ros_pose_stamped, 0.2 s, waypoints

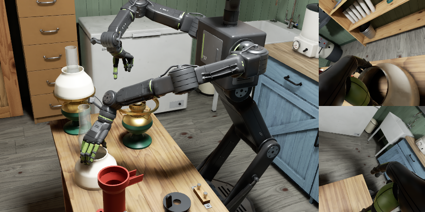R 421 -266 253, -2 2 -100, -76 -64 0, 92, tips 15 -7 124, 24 100 125, 7 100 125, -10 40 66, -22 39 59. L 656 128 106, -1 0 -100, -85 -53 1, 96, tips 15 12 123, 21 -103 125, 4 -102 125, -12 -101 121, -28 -102 103. Base. Camera 879 1259 939, -35 -81 -48, -92 38 4
right_pose: {position: {x: 0.4208, y: -0.2663, z: 0.2532}, orientation: {x: -0.907, y: 0.421, z: 0.012, w: 0.004}}
right_gripper: {position: 0.0918}
right_thumb: {thumb_x: 0.0151, thumb_y: -0.0067, thumb_z: 0.1240}
right_index: {index_x: 0.0236, index_y: 0.1001, index_z: 0.1255}
right_middle: {middle_x: 0.0067, middle_y: 0.1001, middle_z: 0.1253}
right_ring: {ring_x: -0.0101, ring_y: 0.0399, ring_z: 0.0659}
right_little: {little_x: -0.0216, little_y: 0.0393, little_z: 0.0594}
left_pose: {position: {x: 0.6559, y: 0.1280, z: 0.1063}, orientation: {x: 0.874, y: -0.485, z: -0.005, w: 0.002}}
left_gripper: {position: 0.0960}
left_thumb: {thumb_x: 0.0151, thumb_y: 0.0125, thumb_z: 0.1226}
left_index: {index_x: 0.0210, index_y: -0.1026, index_z: 0.1250}
left_middle: {middle_x: 0.0041, middle_y: -0.1016, middle_z: 0.1253}
left_ring: {ring_x: -0.0123, ring_y: -0.1007, ring_z: 0.1214}
left_little: {little_x: -0.0277, little_y: -0.1021, little_z: 0.1034}
base: {forward: 0.0000, left: 0.0000, turn_left: 0.000}

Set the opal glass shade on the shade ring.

right_pose: {position: {x: 0.4210, y: -0.2665, z: 0.2531}, orientation: {x: -0.907, y: 0.421, z: 0.012, w: 0.004}}
right_gripper: {position: 0.0925}
right_thumb: {thumb_x: 0.0147, thumb_y: -0.0072, thumb_z: 0.1241}
right_index: {index_x: 0.0238, index_y: 0.1008, index_z: 0.1257}
right_middle: {middle_x: 0.0066, middle_y: 0.1004, middle_z: 0.1254}
right_ring: {ring_x: -0.0101, ring_y: 0.0398, ring_z: 0.0658}
right_little: {little_x: -0.0214, little_y: 0.0393, little_z: 0.0594}
left_pose: {position: {x: 0.6559, y: 0.1282, z: 0.1062}, orientation: {x: 0.875, y: -0.485, z: -0.005, w: 0.002}}
left_gripper: {position: 0.0927}
left_thumb: {thumb_x: 0.0149, thumb_y: 0.0094, thumb_z: 0.1236}
left_index: {index_x: 0.0210, index_y: -0.1006, index_z: 0.1250}
left_middle: {middle_x: 0.0041, middle_y: -0.0966, middle_z: 0.1253}
left_ring: {ring_x: -0.0123, ring_y: -0.0957, ring_z: 0.1214}
left_little: {little_x: -0.0277, little_y: -0.1051, little_z: 0.1014}
